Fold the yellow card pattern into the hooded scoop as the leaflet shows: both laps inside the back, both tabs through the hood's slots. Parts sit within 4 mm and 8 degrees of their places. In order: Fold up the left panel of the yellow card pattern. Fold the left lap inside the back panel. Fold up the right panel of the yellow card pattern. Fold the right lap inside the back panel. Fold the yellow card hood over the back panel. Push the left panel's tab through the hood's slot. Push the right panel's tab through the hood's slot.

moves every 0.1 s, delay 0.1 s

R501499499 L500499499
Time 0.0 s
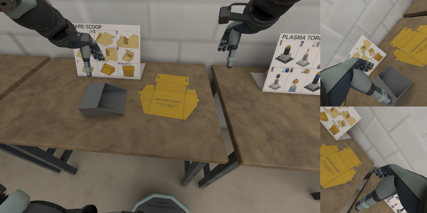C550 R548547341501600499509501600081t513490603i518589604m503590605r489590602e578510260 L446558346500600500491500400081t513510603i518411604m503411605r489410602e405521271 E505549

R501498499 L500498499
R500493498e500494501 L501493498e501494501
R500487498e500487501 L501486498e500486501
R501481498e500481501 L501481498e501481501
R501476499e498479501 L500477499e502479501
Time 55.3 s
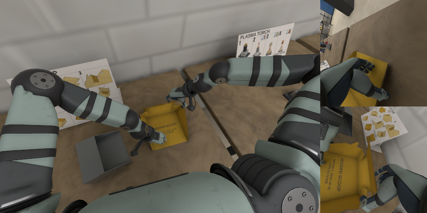C558 R520630335506600497412507547048t513499602i512581604m505536563r492534555e598551303 L491659300473594522404472506072t513503605i518418605m503418605r489417602e433555297 E487558

R511507492504487508500t500497502 L495508501
R509510495503486508500
R507511498503486508500
R505511499502487508500
R505511499501487507500
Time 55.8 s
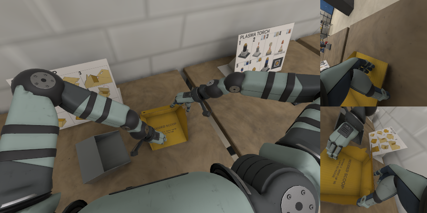C558 R523634332491600502404491525050t513496604i513581606m505536563r492534555e606559296 L491659300473594522404471506072t513503605i517419605m503418605r489417602e432555297 E487558

R504510500501487507500i500502499
R503510502501487506500i500503499
R502509503501487506500
R500508504500487506500
R500506503500490505500i500503498
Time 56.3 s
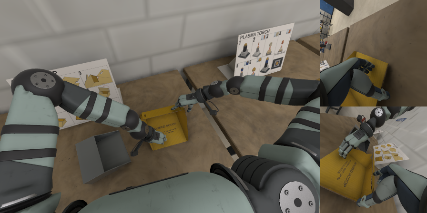C558 R525639333477597500403477500050t513496604i513581606m505536563r492534555e607563296 L491659300473594522404471506072t513503605i517419605m503418605r489417602e432555297 E487558

R500504502i500503498 Li501500500
R499501500500499501500i500503497
R499500499i500503497
Ri500503497 Li500500501
hold
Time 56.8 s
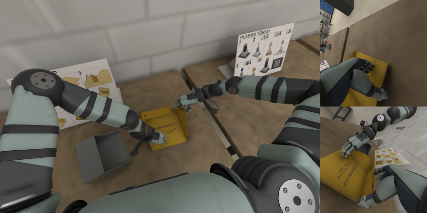C558 R525640334473596499404473494052t513496604i512585603m505536563r492534555e606564298 L491659300473594522404471506072t513503605i518419605m503418605r489417602e433555297 E487558

Ri501501500 L494508502501500504500
Ri501500501 L495508502501502504500
Ri501499501 L495508503501505504500
Ri501498502 L496508505501509505500
L496507506501511505500i501500500
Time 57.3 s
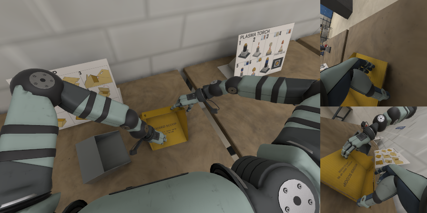C558 R525640334473596499404473494053t513496604i512586603m505536563r492534555e606564298 L491659301475594524405471512072t513503605i517419606m503418605r489417602e432555297 E487558

Ri501497502 L496507506501512504500
L496507506501512504500
R499501500500500499500i501497501 L497507506502512504500
Ri501497501 L497507505502511503500t499499500
Ri501497501 L496507504501509503500
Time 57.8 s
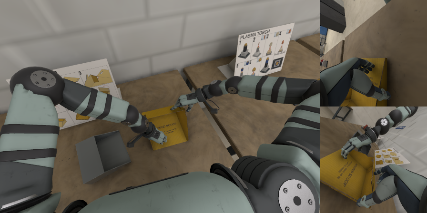C558 R525640334474596499404473494052t513496604i513584605m505536563r492534555e606564298 L492659303481593530411471535073t513503604i517417605m503418605r489417602e434554297 E487558

L496506504501506504500
Ri501497501 Lt498500500i501502500
L496506502502500503500i501503500
Ri500497500 Le503507502
L496506501i501504501
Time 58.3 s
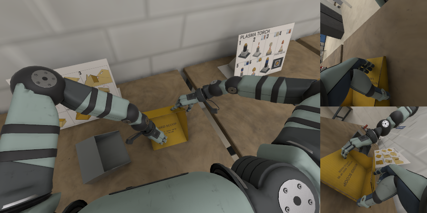C558 R525640334474596499404474494052t513496604i513584606m505536563r492534555e606564298 L492659304483593531414470541074t513503604i518416604m503418605r489417602e434553297 E487558

Ri500497500 Lt499499500i501505501
hold
Li501506501
L496506502502501503500i501506502
R499500499500500498500 L496506502502503503500
R499500498500500494500 L496506502501503503500i501506502
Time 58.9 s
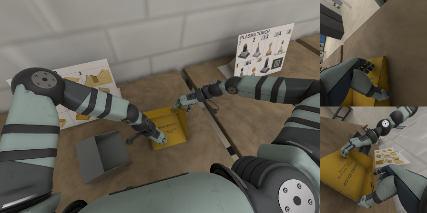C558 R525641334474597499404474494051t513496604i513583605m505536563r492534555e605564298 L492659304483593532414470542073t512503604i518417605m503418605r489417602e433554297 E487558

R499500496500500490500i500497501 L496506502501502503500i501507501
R499500496501500489500 L496506502
R499500496501500490500
Re496498503 Lt500499500
R500500499500500498500 Li501507502
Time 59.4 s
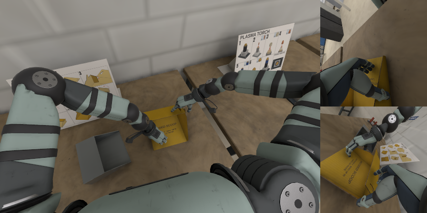C558 R525641332490600500401490494051t513496604i512582605m505536563r492534555e603559300 L492659304484593532415471544073t512503604i517418605m503418605r489417602e434554297 E487558

Ri501498501
hold
Lt499501500i501505501m500499500r500499500
L496505501502498503500t499504500i501502501m500496500r500497500
L497504499502496503500t499505499r500497500
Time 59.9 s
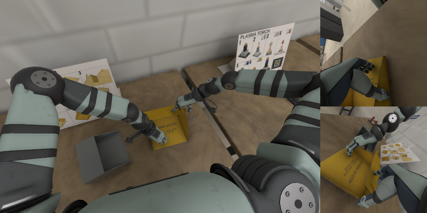C558 R526640332490600500401490494051t513496604i512583606m505536563r492534555e603559300 L492658304484593532415471544073t513504604i517418606m503418605r489417602e434554297 E487558

L498502498502493503500t500503500i502501501
Ri501499500 L498499496501491503500
L499493495501489502500i501499500
L500487494500488501500
L501485494498487498500t500499500i499497499
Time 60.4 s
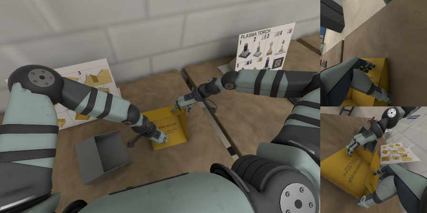C558 R526640332490600499401490494052t513496604i513583605m505536563r492534555e603559299 L492656302477593529410468530079t512508604i519418606m503414605r489414602e434552296 E487558

L503487495497486496500i499497499
Ri500499500 L505488497496485494500
L506489497495485493500
L508491497496485492500
L513493498497486491500
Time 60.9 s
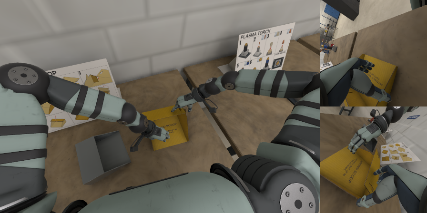C558 R526640332490600499401490494051t513496604i513583605m505536563r492534555e603559299 L495650300480597516402479505080t512507604i518415605m503414605r489414602e430550294 E487558

L520497501497488489500
L527500503499489487500e496523505
L531501504500489486500
L531502505500490486500
L532502504500490486500
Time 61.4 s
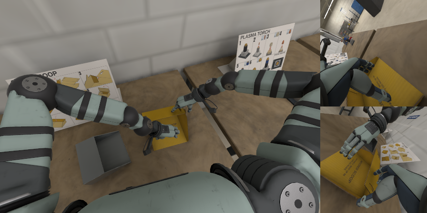C558 R526641332490600499401490494052t513496604i513583605m505536563r492534555e603559299 L509649302500600510401502483080t512507604i518415605m503414605r489414602e427559296 E487558

L532502504500489486500
L532502504501490486500
L530502504501490486500e507533501
L526505503500491488500e506535499
Ri500500501 L520509502500493490500e506531498
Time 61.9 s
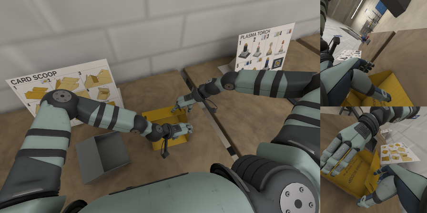C558 R526641332490600499401490494052t513496604i513583605m505536563r492534555e603559299 L527651305523597512410526464080t512507604i518415605m503414605r489414602e431574298 E487558

L511513501501496494500
L504515500
Ri500499500 L500513499
L499511499
L498508500500497500500
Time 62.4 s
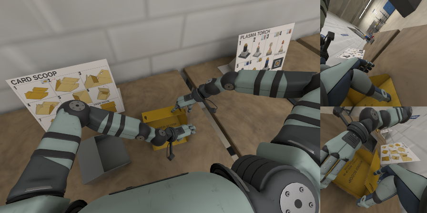C558 R526641332490600499401490494052t513496604i513583606m505536563r492534555e603559299 L532658306529595514414532460080t512507604i518415605m503414605r489414602e434586297 E487558

R499500499 L498505500500494499500
L497505501500489500500
L495505503500485500500
L495505503500483500500t502500500
L495505503501483500500e503517496
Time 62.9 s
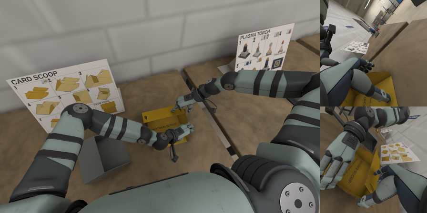C558 R526641332490600499401490494052t513496604i512583605m505536563r492534555e603559300 L531659308526595519424532444079t511506604i518415605m503414605r489414602e435589297 E487558

L496505502501486499500e503516496
L497505502501490499500t504500500e502511497
hold
hold
L499505499501499499500t505500500
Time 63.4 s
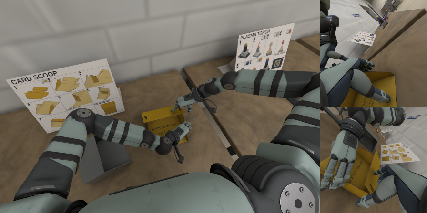C558 R526641332491600499401490494052t513496604i512583605m505536563r492534555e603559300 L530659309522595523435532431080t511507604i518415605m503414605r490414602e436594295 E487558

hold
Lt506499500
Lt506498500
Lt506496501
L500504500501498499500t506497501
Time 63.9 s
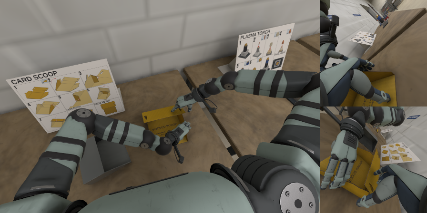C558 R526641332491600499401491494051t513496604i512583605m505536563r492534555e603559300 L530659309521595523435531431079t511506603i518415605m503414605r490414602e436595295 E487558

L500504501501496499500t507497501
Ri501500500 L499504500501495499500
L499504500501495499500
L500504500501496499500r499500501
hold
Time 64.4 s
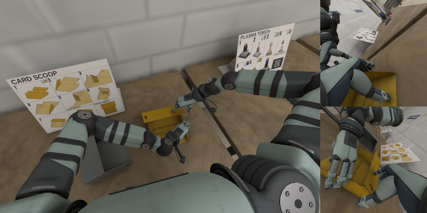C558 R526641332491600499401491494052t513496604i513583605m505536563r492534555e603559300 L529659310520595524440531426079t512506604i518415605m503414605r490414602e436597294 E487558

Lt507497501
hold
Lr500501500
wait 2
R500502497500499499500
R500504496
R500505496500500498500 Lr500501499
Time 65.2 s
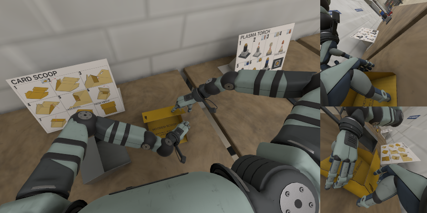C558 R526641332491600499401491494052t513496604i513583605m505536563r492534555e603559300 L529659310519595524440531426079t512506604i518415605m503414605r489414603e436597294 E487558

R500505496i500501500 Lt507497500
R500505497
R500505497500500499500
R500505498500500498500 Lr500499500
R500505498i500499500
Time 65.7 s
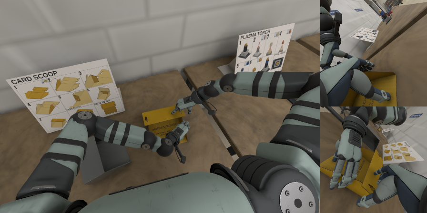C558 R526644331493600499400493494052t513496604i512584605m505536563r492534555e602560301 L529659310519595524440531426078t513505604i518415605m503414605r489415602e436597294 E487558

R500504498i501499500
R499503499 Lr500500501
R499503499
R500503499
Ri501499501
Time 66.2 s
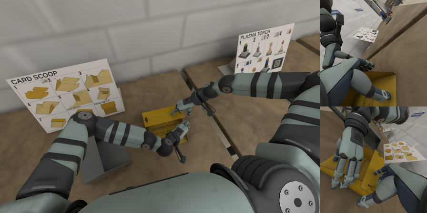C558 R526646330493600499400493494052t513496604i512583605m505536563r492534555e602560302 L529659310519595524440531426078t514505604i518415605m503414605r490413602e436597294 E487558

Lt505499500r500501500
Lt504499500
Lr500501500
hold
Rt499498500i501501500 Lt503497502i500502500m500502500r500503500
R500501499t499496500i501503499 L501502499501502499500t504500500i500498499m500499500r500499500
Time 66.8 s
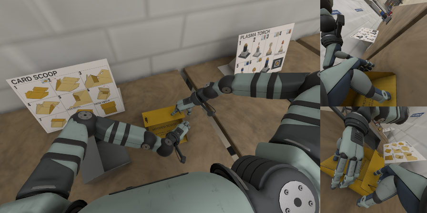C558 R526646330493600499400493494052t513496604i512583606m505536563r492534555e602561302 L529659310519595524440531426078t514505603i518415605m503414605r490414602e436597294 E487558

R500499499i502504499 L501501498501505499500t504502499i500495498m500496500r500496500
R499496499t500498500i501504499 L502496497502508499500i500495499r500495500
R499493499 L502490496501512499500t504502499m500497500
R499490498 L498481495500513500500t499503500
R499488498i499500500 L492474493499513502500t496504500
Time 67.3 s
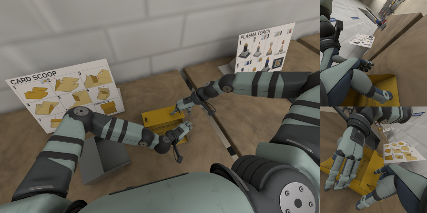C558 R526644330494600499400494494058t512491604i514588604m505536563r492534555e602560300 L530656308523595521430531436081t518507603i518410604m503411605r490410602e435592295 E487558

R501485499i499499500 L485469492497513505500e481469503
R503484500 L477467492495513507500t497502500
R506483501 L469468493495510507500
R508482501 L462471495495507507500
R510481501 L456473496496505507500
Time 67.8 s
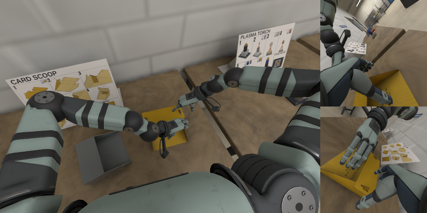C558 R528636331494600499400494494058t512492604i513587604m505536563r492534555e604557297 L518639305517598510415520451081t513511603i518411604m503410605r490410602e424574296 E487558

R512480501 L452475497496503507500e464468481
R512479502 L450480498496501507500e464474477
R512479503 L449485499496500508500e464477474
R512480503 L448491498496500508500e465485472
R512481502 L447497498496499507500
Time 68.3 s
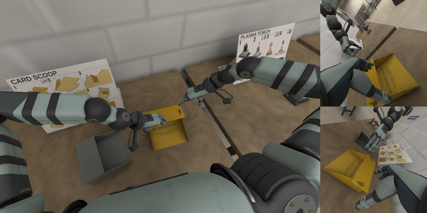C558 R535624333494600499400494494058t512491604i513587604m505536563r492534555e609554291 L491628304504600502412505454081t513511603i518411604m503410605r490410602e405556285 E487558

R510483501 L447501498496498507500
R508486501 L449502497496498507500
R506489501 L460501497497499506500
R504493500 L472501498498499504500
Re500503501 L486501499499500503500
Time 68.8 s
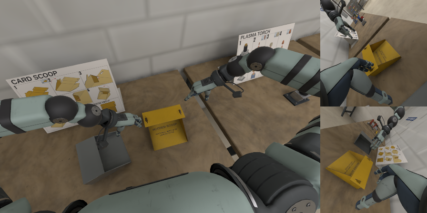C558 R541617334494600500400494494058t512491604i513587604m505536563r492534555e611553288 L465629303493600496413491452081t513511603i518411604m503410605r490410602e389553269 E487558

R501499499 L496500500
hold
hold
hold
hold
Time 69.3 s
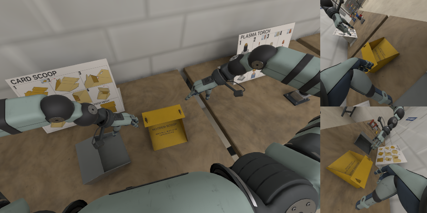C558 R541616334494600499400494494058t512491604i513587604m505536563r492534555e611554287 L462629303491599495413489452081t513511603i518411604m503410605r490410602e388552267 E487558

R499499498
R499499498
R499499498
hold
hold
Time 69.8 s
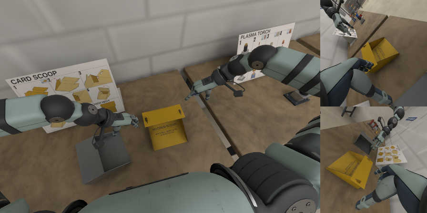C558 R541616334494600499400494494058t512491604i513587604m505536563r492534555e611554287 L463629303491599495413489452081t513511603i518411604m503410605r490410602e388552267 E487558

hold
hold
hold
hold
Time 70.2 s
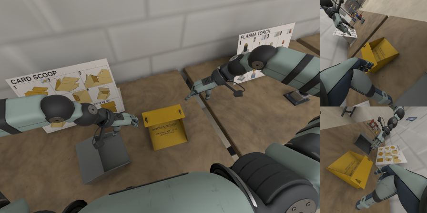C558 R541616334494600499400494494058t512491604i513587604m505536563r492534555e611554287 L463629303491599495413489452081t513511603i518411604m503410605r490410602e388552267 E487558

hold
hold
hold
hold
hold
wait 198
done
